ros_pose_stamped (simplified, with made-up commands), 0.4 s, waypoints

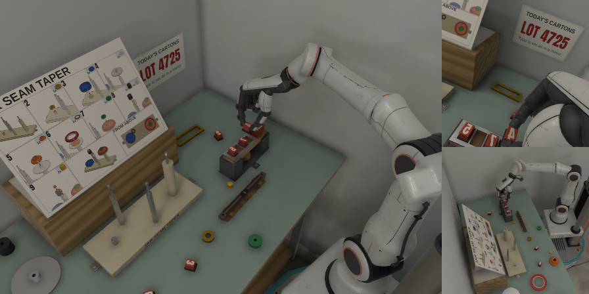R 564 -18 155, -4 29 -96, 98 18 1, 7, tips 22 47 176, 22 87 178, 10 64 89, -14 61 79, -31 59 72. Camera -52 585 920, 55 -44 -71, -63 -78 -1
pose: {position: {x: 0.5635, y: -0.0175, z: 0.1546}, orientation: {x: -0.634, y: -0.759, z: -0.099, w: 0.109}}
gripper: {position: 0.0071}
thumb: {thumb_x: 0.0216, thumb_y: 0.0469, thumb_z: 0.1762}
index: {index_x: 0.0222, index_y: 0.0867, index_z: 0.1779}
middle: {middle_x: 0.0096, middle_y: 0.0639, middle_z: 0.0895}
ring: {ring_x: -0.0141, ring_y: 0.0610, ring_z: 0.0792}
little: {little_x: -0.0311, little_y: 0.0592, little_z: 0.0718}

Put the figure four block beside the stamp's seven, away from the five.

pose: {position: {x: 0.5614, y: -0.0193, z: 0.1255}, orientation: {x: -0.627, y: -0.764, z: -0.095, w: 0.116}}
gripper: {position: 0.0000}
thumb: {thumb_x: 0.0227, thumb_y: 0.0607, thumb_z: 0.1724}
index: {index_x: 0.0241, index_y: 0.0734, index_z: 0.1740}
middle: {middle_x: 0.0095, middle_y: 0.0639, middle_z: 0.0895}
ring: {ring_x: -0.0143, ring_y: 0.0614, ring_z: 0.0789}
little: {little_x: -0.0305, little_y: 0.0591, little_z: 0.0718}
